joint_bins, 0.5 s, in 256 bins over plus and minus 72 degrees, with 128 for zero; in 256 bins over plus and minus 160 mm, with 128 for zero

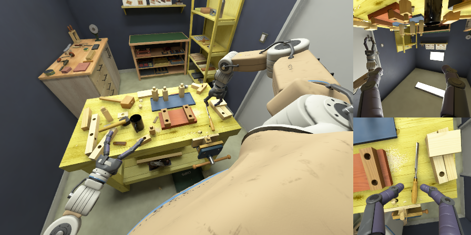R joints 100 70 -125 74 -58 3 -136, 375 -609 1048, 14 -11 -98, -61 -79 0, 35, tips 0 -26 146, 0 26 147. L joints 23 19 -62 94 4 0 -61, 434 -60 1131, 57 -82 0, 82 57 0, 126, tips 0 74 146, 0 -74 147. Torso joints 706. Base. Head -40 48. Camera 75 -53 1573, 51 -43 -74, -64 -77 0

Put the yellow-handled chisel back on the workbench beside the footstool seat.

105 134 130 122 159 141 127 72 128 128 128 128 128 128 128 128 128 128 128 128 128 255 128 128 128 128 128 128 128 128 128 128 128 128
